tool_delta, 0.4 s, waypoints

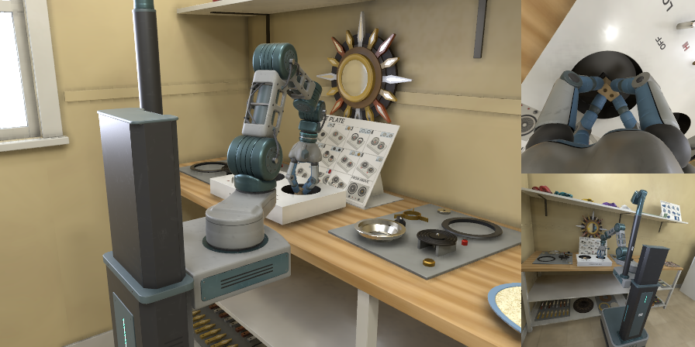R 127 437 1491, -13 99 -1, -59 -7 80, 28, tips 0 -23 156, 19 0 155, 0 24 157, -17 0 154. Base. Camera 505, 0 25 97, 100 2 0

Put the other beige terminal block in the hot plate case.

R495495503500500500485t500515493i489500495m500475486r512500494
